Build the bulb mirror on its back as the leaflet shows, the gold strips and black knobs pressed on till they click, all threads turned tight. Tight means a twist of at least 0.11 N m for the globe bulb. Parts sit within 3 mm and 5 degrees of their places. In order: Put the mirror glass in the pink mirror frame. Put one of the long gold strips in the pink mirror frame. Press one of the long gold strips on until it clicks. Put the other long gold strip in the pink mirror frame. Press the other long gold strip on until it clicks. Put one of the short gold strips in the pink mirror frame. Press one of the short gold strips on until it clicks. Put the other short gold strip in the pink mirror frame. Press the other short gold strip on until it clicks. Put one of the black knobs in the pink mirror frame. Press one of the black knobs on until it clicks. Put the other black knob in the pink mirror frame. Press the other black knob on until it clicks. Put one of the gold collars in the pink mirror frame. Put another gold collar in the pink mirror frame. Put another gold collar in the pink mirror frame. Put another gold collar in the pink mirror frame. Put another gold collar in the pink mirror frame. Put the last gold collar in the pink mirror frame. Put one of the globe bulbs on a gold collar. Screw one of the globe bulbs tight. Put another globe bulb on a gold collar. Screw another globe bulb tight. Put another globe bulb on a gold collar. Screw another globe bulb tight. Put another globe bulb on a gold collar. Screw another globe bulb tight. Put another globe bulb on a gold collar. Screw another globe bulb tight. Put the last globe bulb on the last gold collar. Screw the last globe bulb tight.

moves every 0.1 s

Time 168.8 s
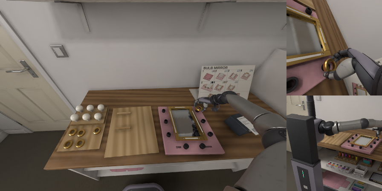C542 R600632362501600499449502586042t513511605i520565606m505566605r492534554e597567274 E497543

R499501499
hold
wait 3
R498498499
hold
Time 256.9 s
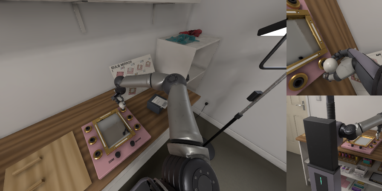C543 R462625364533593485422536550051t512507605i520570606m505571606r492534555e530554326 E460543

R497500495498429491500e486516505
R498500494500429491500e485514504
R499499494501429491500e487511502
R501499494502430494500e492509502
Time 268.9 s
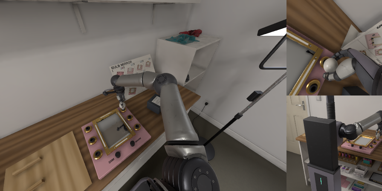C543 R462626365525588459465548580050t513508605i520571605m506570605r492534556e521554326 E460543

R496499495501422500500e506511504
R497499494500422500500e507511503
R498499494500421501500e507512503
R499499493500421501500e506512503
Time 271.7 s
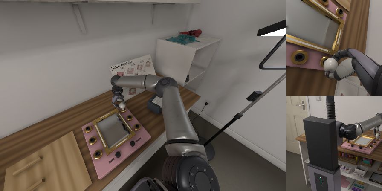C542 R462627364548588506412548502039t512514604i520566605m505566605r492534549e524559328 E460543

R500499505500573500500e495492498
R501500505500573500500
R502500504500573500500
R503500503500573500500t502516497r499501499
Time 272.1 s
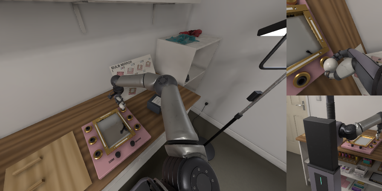C542 R462626365537588469441548565039t512514604i520566605m505566605r492535547e522556327 E460543

R504500503500573500500e495491497
R505500502501573500500e496493498
R505500501501573499500
R505499499500573499500
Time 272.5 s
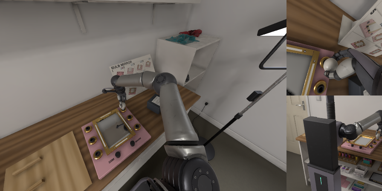C542 R462627365503588452508548587039t513514605i520565605m505566605r491536547e520553326 E460543

R506499498500573499500
R505499497500573500500e496494498
R505499496500573499500e497496498
R504499495500573499500e497496498
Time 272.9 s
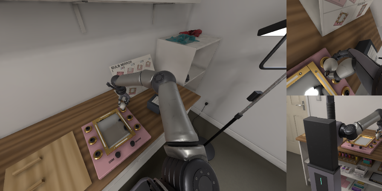C543 R463627365467587465569548554039t513514604i520565605m505566605r491536547e519551324 E460543

R503499494500573499500e496496498
R503499493500571499500
R502499493500564499500
R501499494500553500500t507515498m499491499
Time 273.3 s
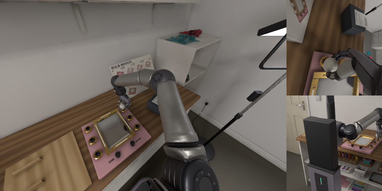C542 R463627364452588497588547491038t507515604i521565605m506565605r491536547e518549324 E460543

R500499497500536500500t510515498m499492499
hold
Rt513515498i498491499m500494499
hold
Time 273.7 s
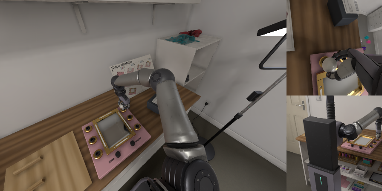C542 R463627364453588508583547471036t506515604i521565605m505564605r491536547e517548324 E460543

Rt514515498
hold
R500499502500501500500t507508499i499495499m500497499
Rt499500500i500499500m500499500
R500499502500502500500t500498500i500501500m500501500
R500499501500503500500t500497500i500503500m500503500
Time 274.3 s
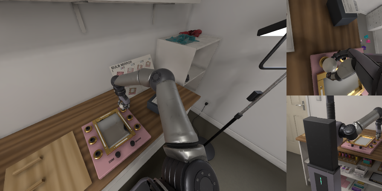C542 R463626364453588508583547470039t505514604i521566606m505565605r491536547e517548323 E460543

R500498501500497500500t501497500i500504500m500504500
R501495501500487500500t503494500i500506500m500506500r500499502
R502490500500476500500t505495500i499503500m500504500r500499504e507500501
R502486500501469500500t505497501i499501500r501499504
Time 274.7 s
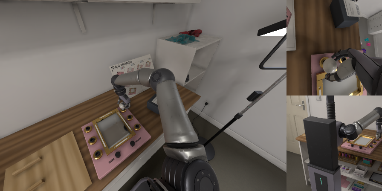C543 R464625364453588503586547479050t508508604i521572606m505570605r491535548e517548323 E460543

R503484500501465501500t504499501r501499505
R503483501500462500500i500499500r500499505
R503483501500462500500t502501500
R503483501500462500500
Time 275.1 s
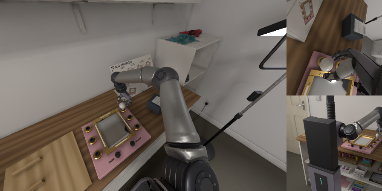C543 R465620364455588484587547515051t512508605i520571606m505571605r491534554e520546323 E460543

R503481500500467500500r500500501e510496499
R502476499500475500500
R501474499500484500500
R500476499
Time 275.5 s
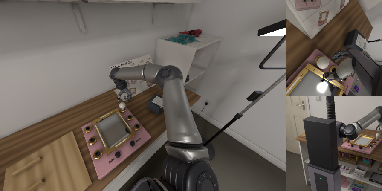C543 R466614364462588471578548541050t512508605i520571606m505571605r491534555e523544322 E460543

R500482499
R500488499
R500493499
R499496499
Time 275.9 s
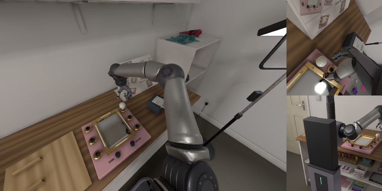C543 R466609364463588470577548543050t512508605i520571606m505571605r491534555e523543321 E460543

hold
hold
hold
B500501500
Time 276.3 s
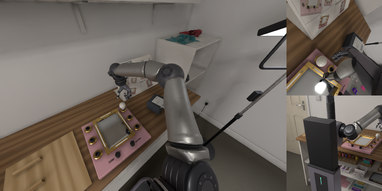C543 R466609364463588470577548543050t512508605i520571606m505571605r491534555e523542321 E460543

B501507504
B502517510
B503530516
B503542522
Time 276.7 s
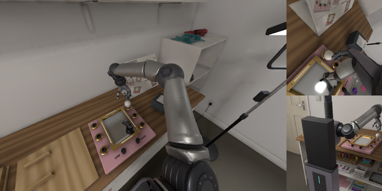C543 R465609363462587470577548543050t512508605i520571606m505571605r491534555e524542322 E460543

B504551527
B504557531
B505562533
B505564534
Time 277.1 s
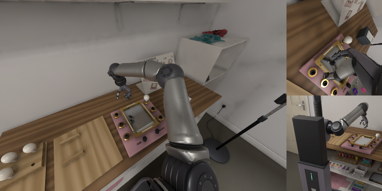C543 R465609364462588470577548543050t512508605i520571606m505571605r491534555e527542323 E460543

B505563534
B504560532
R502499499 B504555529
B504547525
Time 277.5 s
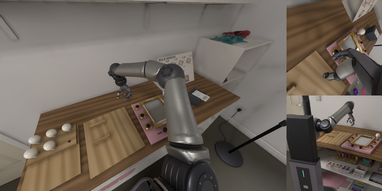C542 R466609364463588470577547543050t512508605i520571606m505571605r491534555e527543323 E460543

B503536520
B502525514
B501512507
hold
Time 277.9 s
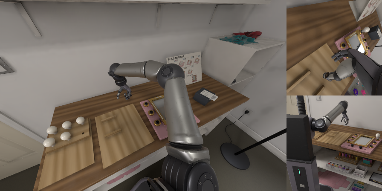C542 R466609364463588470577547543050t512508605i520571606m505571605r491534555e524542322 E460543

hold
R491501496502491499500t500496500i500503500m500503500 B500500500
R477501490505482498500
R463502484507471497500
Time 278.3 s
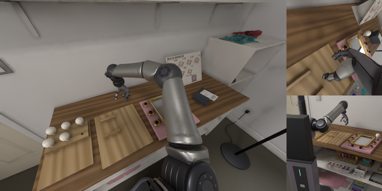C543 R462609362467589468572545553055t512505605i520573606m505573605r491534555e521542321 E460543

R456504482509465497500
R453505481509461497500e470501495
R451506480510459497500
R450506478510458498500
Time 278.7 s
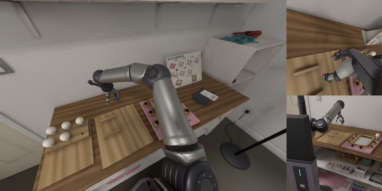C543 R447611357485593467543536583056t512505605i520574606m505574605r491534555e511542319 E460543

R450506478511458499500
R450506478511458500500
R450506478511459501500e476505493
R450506477510459502500e479507495
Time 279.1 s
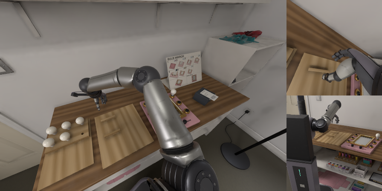C542 R432614350499597475500525597056t512505605i520574606m505574605r491534555e503542317 E460543

R451507477510459503500e481509496
R452506478510458504500e483509497
R452507478510458505500e485511498
R452506478509459506500
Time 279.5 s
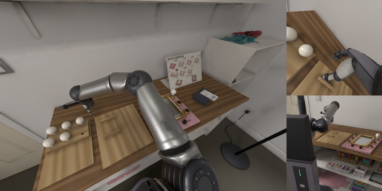C542 R416616344505599487454514588056t512505605i520574606m505574605r491534555e497545315 E460543

R453507478508460507500
R458506480508463507500
R463506483507467506500
R473508487506475505500
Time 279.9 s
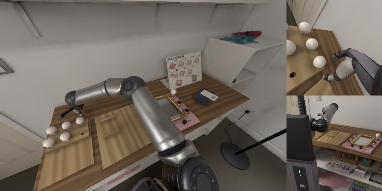C542 R402619338501600497422503563056t512505605i520574606m505574605r491534555e492551315 E460543

R482509491504484503500
R491509495502491502500
R496507497
hold
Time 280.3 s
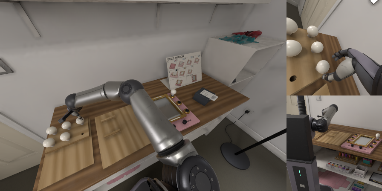C542 R399622337500600499416500554056t512505605i520574606m505574605r491534555e490554315 E460543

hold
hold
hold
R499509497501501500500
R498518495e494509499
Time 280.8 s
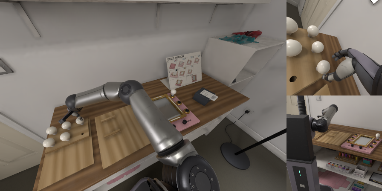C542 R398623337499600499416500554056t512505605i520574606m505574605r491534555e489554315 E460543

R498524495501501499500
R499524497t500503500i500497500m500496500
R500517499t500511500i500489500m500488500
Rt500511500i500489500m500488500
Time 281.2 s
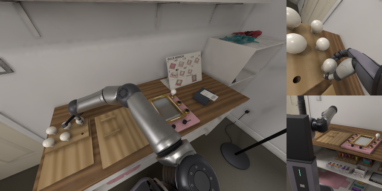C543 R398630336500600500416500555044t512510605i520567606m505567605r491534555e487558315 E460543

Rt500510500i500494500m500495500
R500501499t500499500
Rt501505499i499496499m500497499
Rt501512498i499493499m500493498r500500498
Rt501517497i499492499m500491498
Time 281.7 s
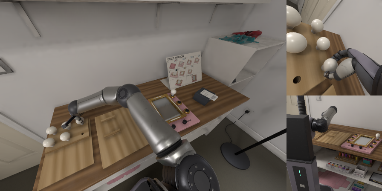C542 R398631336500600500416500555039t513512604i520564605m505564605r491534554e487558315 E460543

R500499499i499492499r500500497
R500496499t501517497i499491498m500491498
R500493499r500500498
R500487499r500500498
R500483499
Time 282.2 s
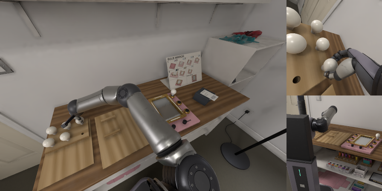C543 R398629336500600500416500555039t512512604i520564605m505564605r491534551e487557315 E460543

R500481499i499491499r500500498
R500482499
R500486499r500501498
R500490499
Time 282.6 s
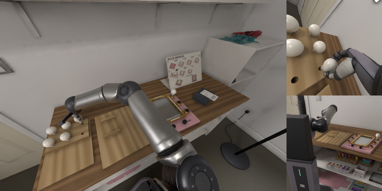C542 R398624336500600500416500555039t512512604i520564605m505564605r491534549e488555314 E460543

hold
Rr500501499
hold
hold
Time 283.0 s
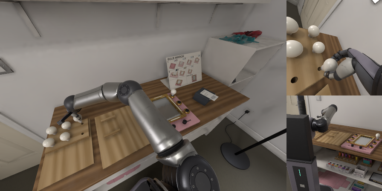C542 R398623336500600500416500555039t512512604i520564605m505564605r491535548e488554314 E460543

R515498503500499500500
R531497507500498500500e529490514
R549496512500497500500e545485519
R560497514500497500500e555485520
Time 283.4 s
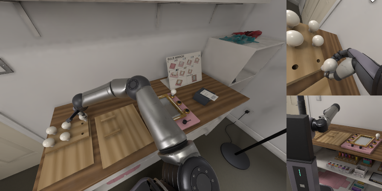C542 R408622339500600500415500553039t512512604i520564605m505564605r491536548e496551318 E460543

R565497515500496500500e562487519
R568498515500496500500
R569498516500496500500
R569498516499496500500
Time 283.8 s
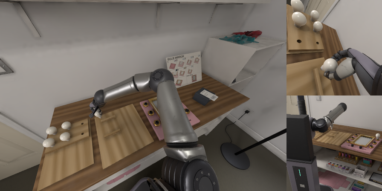C543 R430622345500600500413500549039t512512604i520564605m505564605r491536548e516548323 E460543

R569497516499496500500e570505504
R569497516500496500500e571511500
R569498516500496499500e571517496
R569498516500496499500e569520491
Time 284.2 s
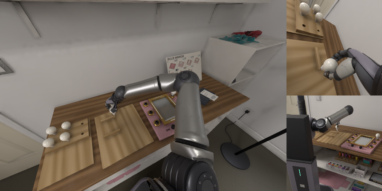C543 R453621350500600500411500545039t512512604i520564605m505564605r491536548e539550324 E460543

R569498516e567525486
R568498517500497500500
R568498516500497500500
R568498517500497500500
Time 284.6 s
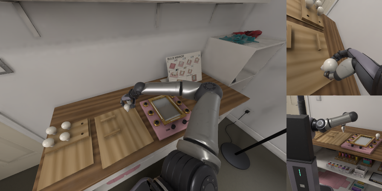C543 R475620356499600500409499543039t512512604i520564605m505564605r491536548e561559318 E460543

R568498516500497499500
R568498516500497499500
R569499516
R569499517499498500500
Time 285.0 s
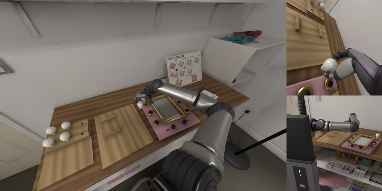C542 R498620362499600500408499540039t512512604i520564605m505564605r491536548e576576309 E460543

R569499517
R570498518500499499500
R570498518
R570497518
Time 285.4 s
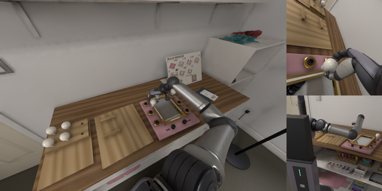C542 R520619368499600500408499538039t512512604i520564605m505564605r491536548e581589300 E460543

R570498518500500499500
R570497518
R570497518
R570497518500500499500
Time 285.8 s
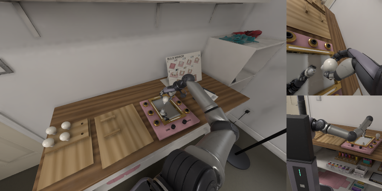C542 R543619373499600500408499538039t512512604i520564605m505564605r491536548e582592297 E460543

R569497518
R567497518
R560497516500500499500
R551499513
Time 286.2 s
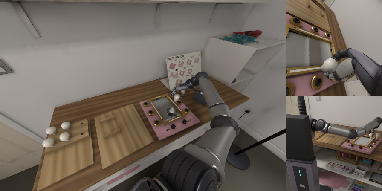C543 R564619379498600499407499538039t512512604i520564605m505564605r491536548e581588300 E460543

R536503509
R522506506
R511507502
R504505501
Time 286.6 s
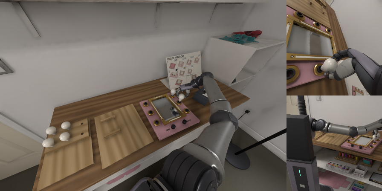C543 R572621381499600499407499538039t512512604i520564605m505564605r491536548e580584303 E460543

R501503500
R499501500
hold
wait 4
R498499499
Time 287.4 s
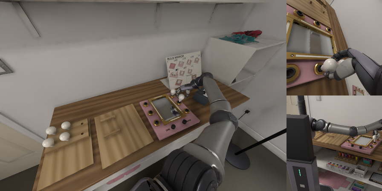C543 R572622381499600500407500538039t512512604i520564605m505564605r491536548e580584303 E460543

hold
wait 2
R498500499500499500500
R498501499
R498503499
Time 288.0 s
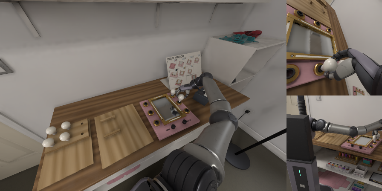C543 R571622381499600500407500537039t512512604i520564605m505564605r491536548e580584303 E460543

R499504499
R499506499
R499507499500503500500
R498506499500522499500
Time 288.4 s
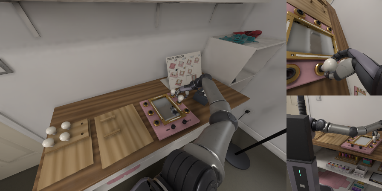C543 R571624381499600499408500539039t512512604i520564605m505564605r491536548e580584303 E460543

R499504499500543499500e515535467
R500501499500560499500e517538458
R501501499501568499500
R501501499501571499500e512520466
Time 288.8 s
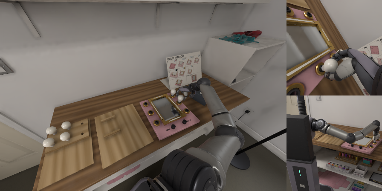C542 R571625381501600498449502586039t510512604i520563605m505564605r491536548e585594292 E460543

R501501499502571500500
R501501499502571500500
R500501499502571500500e499496505
R500501499501571499500
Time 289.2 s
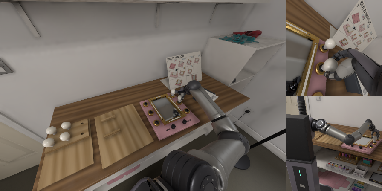C542 R571625381500600499525501597039t511513604i520564605m505565605r491536548e587596288 E460543

R500501499501571499500
R500501499501571499500
R500501498500572499500
R500501498500572498500t504516498m500490498r500501499
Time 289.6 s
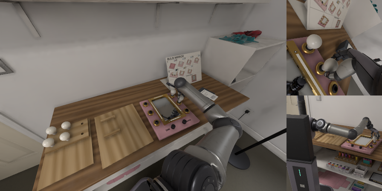C542 R571625382499600499586502551039t511513604i520564605m505565605r491536548e583588298 E460543

R500501498499572498500
R500501498499572498500
R501501498500570498500
R500500499500563498500
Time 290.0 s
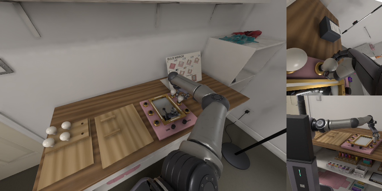C542 R572625381499600498597500475039t514512605i520564605m505563605r491537547e571570314 E460543

R499501499500552498500t500517497m500492498
R498501499500535499500
hold
R498501499
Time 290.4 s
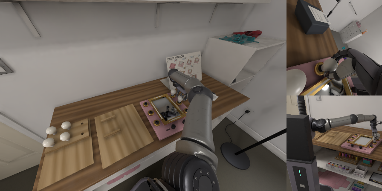C542 R572625381500600498581499441039t513512605i520563605m505563605r491537547e558566321 E460543

hold
hold
hold
R499501499500501500500t500509499i499496499m500496499
Rt500499500i500499500m500499500
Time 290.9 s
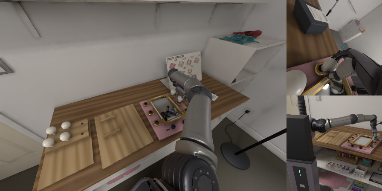C542 R572625381500600498580499440040t513512605i520564605m505564605r491537547e557566322 E460543

R499501499500502500500t500498500i500501500m500501500
R499501499500499500500t500497500i500503500m500503500
R500500499501481502500t500497500i500504500m500504500
R501499499502460506500t500496500i500506500m500506500r500499502
